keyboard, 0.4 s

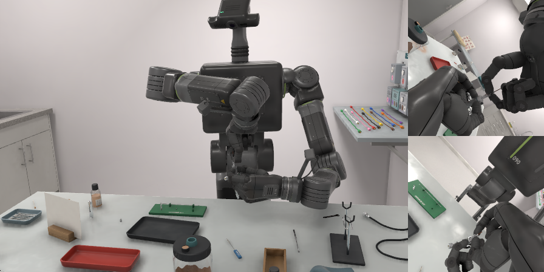R 69 309 941, -2 100 5, -8 -5 100, 0, tips 17 36 106, 19 53 108, 7 45 62, -10 43 56, -22 42 51. L 60 329 942, -69 -18 70, 71 0 70, 0, tips 17 -35 106, 19 -55 108, 7 -45 63, -10 -43 56, -22 -42 51. Base. Camera 502, -1 24 97, 100 4 0

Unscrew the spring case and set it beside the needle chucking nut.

R> f1 s1 i1 e7 thumb -1 -6 3 index -1 10 5
